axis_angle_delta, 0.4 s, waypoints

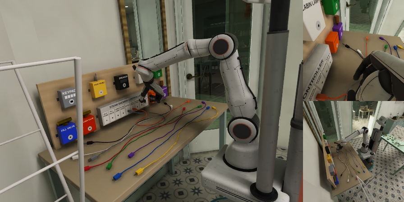R 661 -33 107, 47 10 -88, -19 -96 -21, 17, tips 24 39 155, 25 93 156, 9 61 105, -14 57 94, -30 56 85. Base. Camera -161 821 485, 65 -70 -30, -75 -65 -10

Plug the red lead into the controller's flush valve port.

position: -8.9 -11.6 0.2; rotation: -0.21 0.15 -0.97 26.3; gripper: 1.7; thumb: 0.0 0.0 0.0; index: 0.0 0.0 0.0; middle: 0.0 0.0 0.0; ring: 0.0 0.0 0.0; little: 0.1 0.0 0.0
base: 0.0 0.0 0.0
